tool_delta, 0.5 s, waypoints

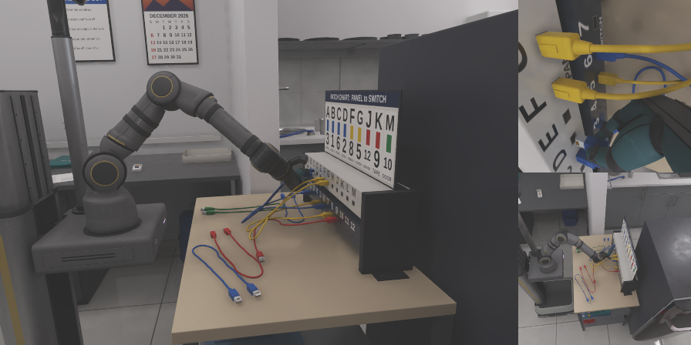R 138 253 1015, 61 -11 78, 2 99 12, 1, tips 13 30 104, 14 50 105, 5 38 52. Base. Camera 394, -1 23 97, 100 3 0

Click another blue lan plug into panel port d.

R505500504501500500499t503514495i502485494m500500500 B500500500
